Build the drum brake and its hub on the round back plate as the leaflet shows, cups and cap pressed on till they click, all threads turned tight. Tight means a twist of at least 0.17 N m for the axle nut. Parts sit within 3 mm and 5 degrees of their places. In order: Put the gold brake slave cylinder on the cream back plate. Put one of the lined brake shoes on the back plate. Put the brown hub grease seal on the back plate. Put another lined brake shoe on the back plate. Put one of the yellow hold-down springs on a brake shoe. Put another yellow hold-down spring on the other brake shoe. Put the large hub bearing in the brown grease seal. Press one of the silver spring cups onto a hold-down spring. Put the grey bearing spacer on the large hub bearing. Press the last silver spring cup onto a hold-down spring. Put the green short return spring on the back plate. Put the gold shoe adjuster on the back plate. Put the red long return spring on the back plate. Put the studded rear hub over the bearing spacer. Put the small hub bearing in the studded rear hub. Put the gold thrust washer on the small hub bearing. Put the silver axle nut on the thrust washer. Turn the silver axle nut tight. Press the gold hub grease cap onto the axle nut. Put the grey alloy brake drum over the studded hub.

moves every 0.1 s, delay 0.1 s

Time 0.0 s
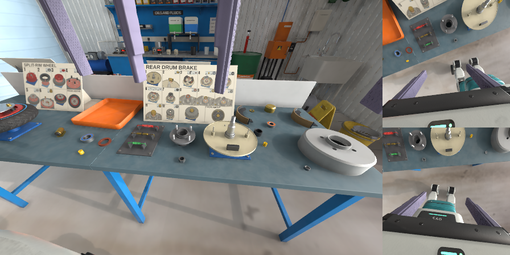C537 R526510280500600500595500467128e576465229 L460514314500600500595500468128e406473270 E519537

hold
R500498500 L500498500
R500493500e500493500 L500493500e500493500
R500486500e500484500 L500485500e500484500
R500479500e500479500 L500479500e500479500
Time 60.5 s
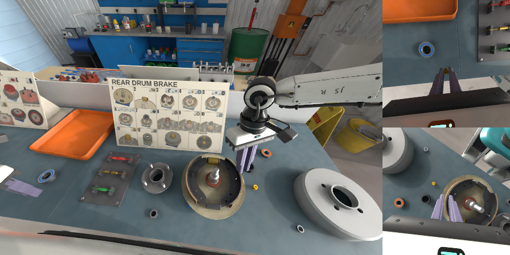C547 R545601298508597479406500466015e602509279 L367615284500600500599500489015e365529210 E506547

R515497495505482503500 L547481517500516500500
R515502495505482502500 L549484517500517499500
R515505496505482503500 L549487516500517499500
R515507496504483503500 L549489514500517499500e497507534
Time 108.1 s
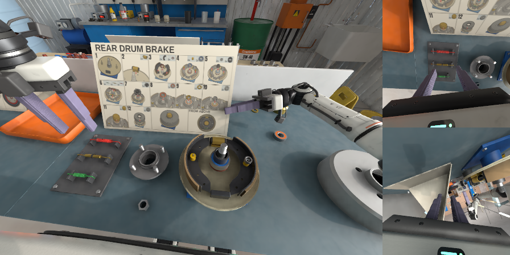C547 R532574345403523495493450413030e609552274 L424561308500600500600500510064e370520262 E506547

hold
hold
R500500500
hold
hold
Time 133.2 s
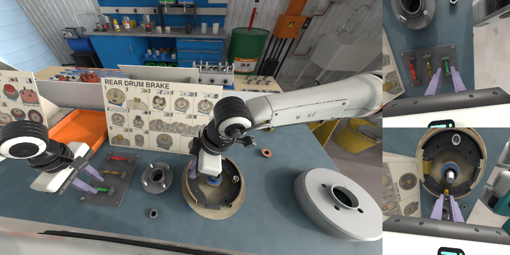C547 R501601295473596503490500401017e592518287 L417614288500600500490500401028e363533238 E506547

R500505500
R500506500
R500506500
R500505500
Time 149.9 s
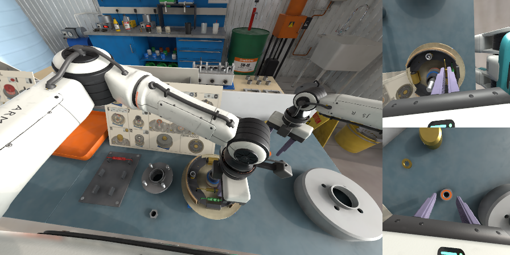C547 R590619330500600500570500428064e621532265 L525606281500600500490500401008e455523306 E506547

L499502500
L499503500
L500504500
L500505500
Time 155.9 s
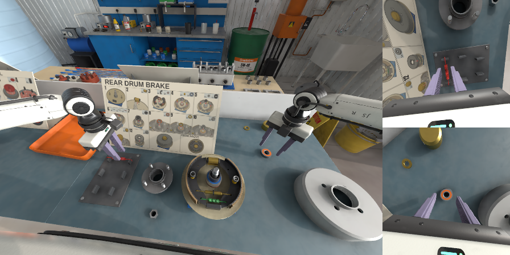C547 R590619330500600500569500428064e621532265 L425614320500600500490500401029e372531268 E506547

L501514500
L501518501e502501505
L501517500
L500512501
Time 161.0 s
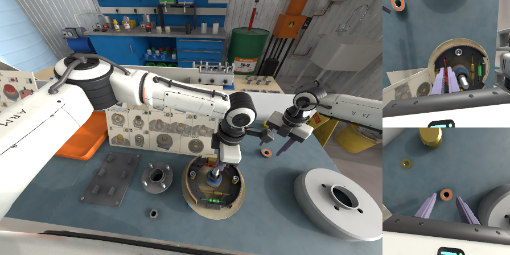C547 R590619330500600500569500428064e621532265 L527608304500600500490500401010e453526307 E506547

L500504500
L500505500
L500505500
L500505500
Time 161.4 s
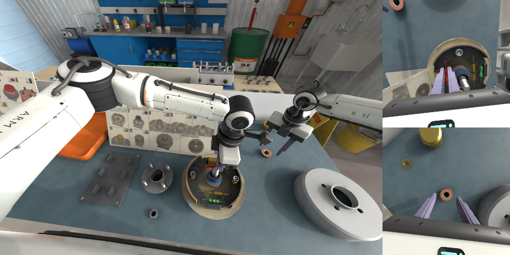C547 R590619330500600500569500428064e621532265 L527610303500600500490500401010e453527307 E506547

L500505500
L500505500
L500506500
L500507500
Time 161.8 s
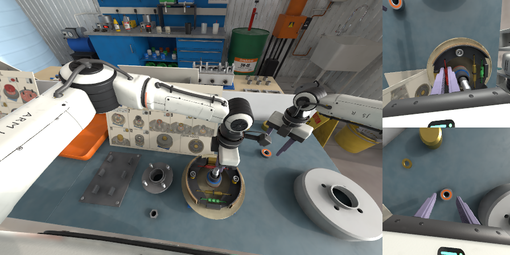C547 R590619331500600500569500428064e621532265 L527611304500600500490500401010e453528307 E506547

L500500500
hold
hold
hold
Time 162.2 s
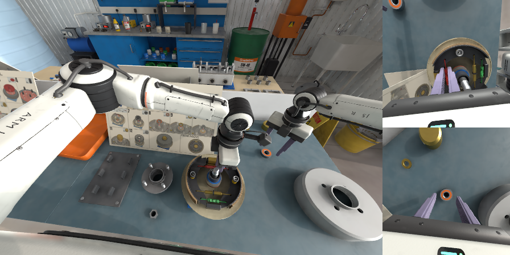C547 R590619330500600500569500428064e621532265 L526611303500600500490500401010e453528307 E506547

hold
hold
L500500500500500500510
L500500500500500500504
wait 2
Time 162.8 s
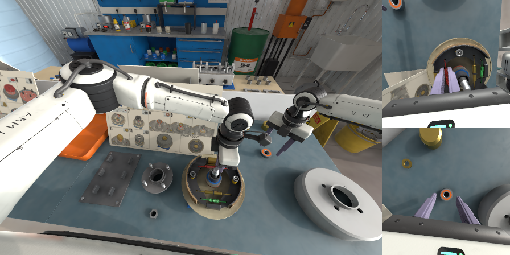C547 R590619330500600500570500428064e621532265 L527611304500600500490500401017e453528307 E506547

L500499499
L500494500
L499485499
L497474497
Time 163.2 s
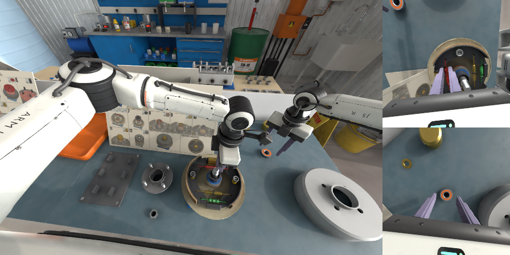C547 R590619330500600500569500428064e621532265 L527609304500600500490500401014e453528307 E506547

L492468492499500500540
L479468483499500500540
L467474475500500500540e469481500
L457483472499501501540e463485499
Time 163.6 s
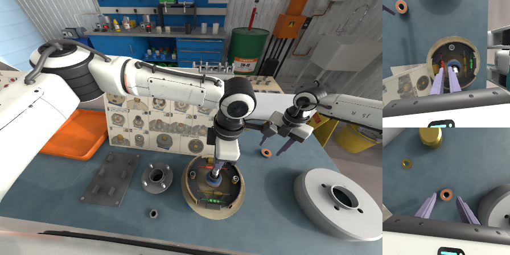C547 R589619330500600500569500428064e621532265 L521596301502600503491503400023e447521307 E506547

L442488456495503504540e459489497
L500498494500501500497
hold
hold
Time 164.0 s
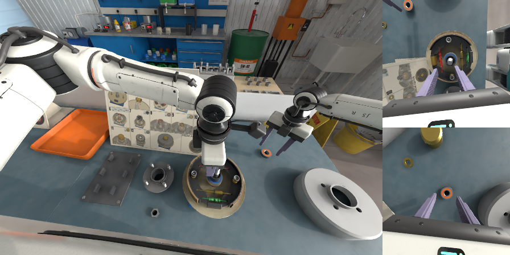C546 R590617331501600501570500428064e624532267 L519593301507599509494509401059e440518309 E506547

R504506501 L507505503
R500498498
hold
hold
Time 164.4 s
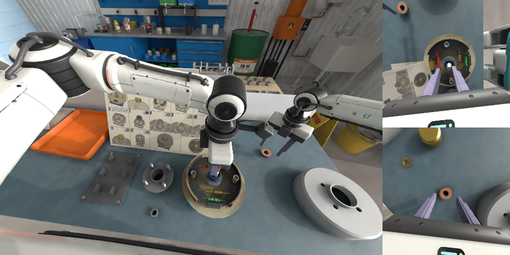C547 R590618331500600501569500428064e622532266 L519594298504600503491503400037e442519308 E506547

R500502503 L501502503500500500500 B500500500
hold
R500501501
hold
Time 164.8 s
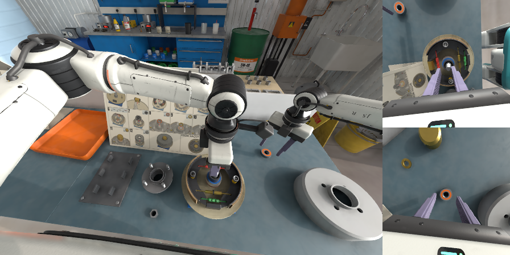C547 R590619330500600500570500428064e622532265 L518594296504600500489501401034e442520307 E506547

L500500500500500500500
hold
hold
hold
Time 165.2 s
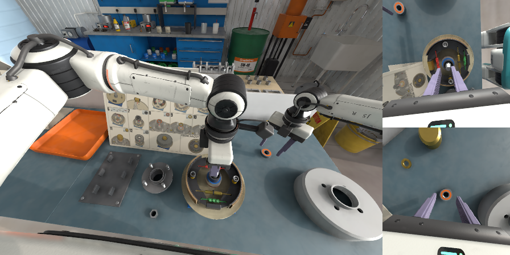C547 R590619330500600500569500428064e621532265 L518594296504600500489500401033e442520307 E506547

L500501501500500500540
L500501501500500500540
L500500501500500500540
L500500500500500500540
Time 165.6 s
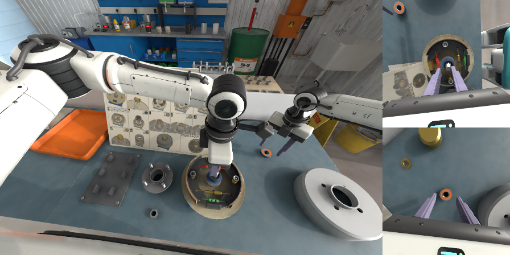C547 R590619330500600500569500428064e622532265 L518594296504600500489500401033e442520307 E506547

L500500500500500500540
L500500500500500500522
hold
hold
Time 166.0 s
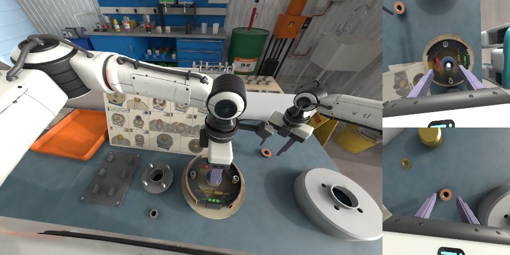C547 R590619330500600500569500428064e622532265 L518594296504600500489500401082e442520307 E506547

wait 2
L502494509
L503486517
L498476513
L490471505
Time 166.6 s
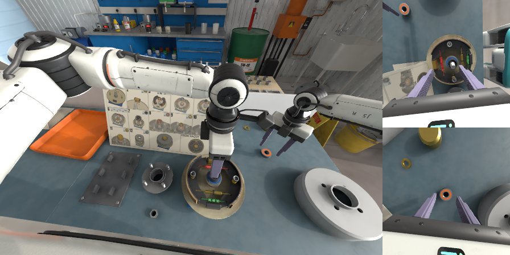C547 R590619330500600500569500428064e621532265 L519590300504600500489500401082e442519307 E506547

L472479502501500501500
L454493503e458494495
L447503504500500501500e449500493
L446509504e449506490
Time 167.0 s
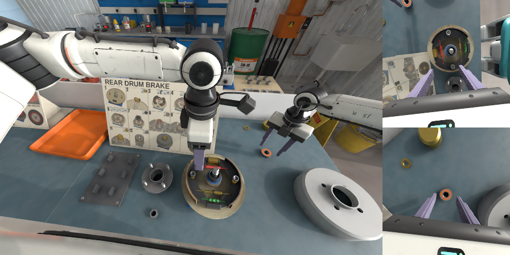C547 R590619330500600500569500428064e622532265 L504583302503600501489501401082e430515306 E506547

L447513503499500502500e451509487
L448517503e454512484
L451522503500500502500e456513482
L456527502
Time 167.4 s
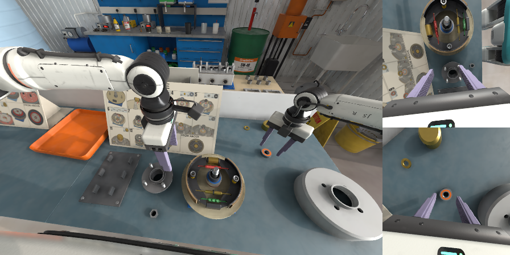C547 R590619330500600500569500428064e622532265 L481589304502600500489501401082e407518300 E506547

L468530502
L480530502
L491524500500500502500
L497515500
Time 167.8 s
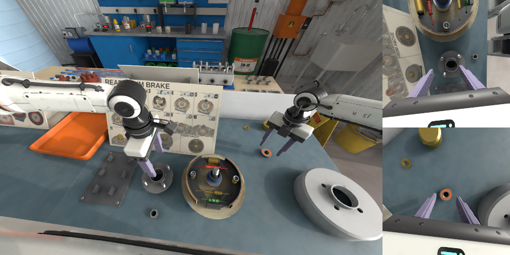C547 R590619330500600500569500428064e622532265 L469602304501600500489500401082e395526293 E506547

L500508500
hold
L500501500
hold
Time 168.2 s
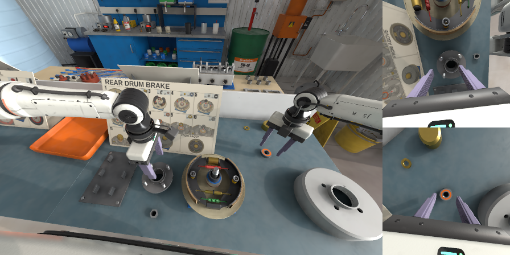C547 R590619330500600500569500428064e622532265 L469606304500600500489500401082e395528294 E506547

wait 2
L499499495
L498499491500500499500
L498499490
L498500491
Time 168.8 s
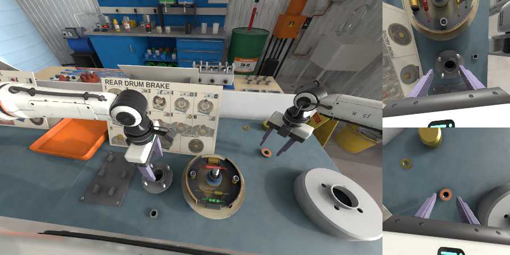C547 R590619330500600500570500428064e621532265 L468605302500600501489501401082e394528293 E506547

L499500494499500500500
L500500497
hold
hold
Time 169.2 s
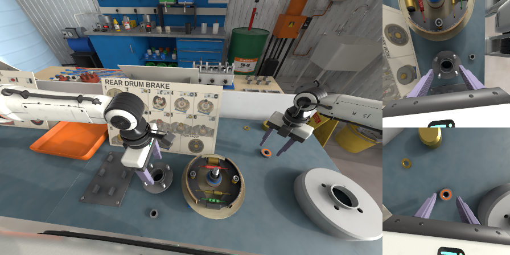C547 R590619330500600500570500428064e622532265 L468605299501600500489500401082e393528292 E506547

L500507498
L500514496
L499522496
L499527497500499501500e504509504
